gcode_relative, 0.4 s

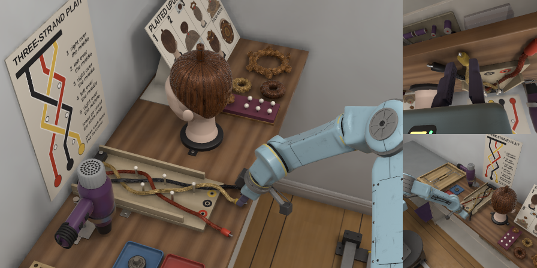R 419 -452 28, 38 -1 -92, 3 100 0, 21. Camera 213 360 1056, 26 -67 -69, -94 -35 -1

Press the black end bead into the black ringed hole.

G91 G1 X9.5 Y-15.4 Z16.0 A0.6 B25.4 C16.0 S25.7
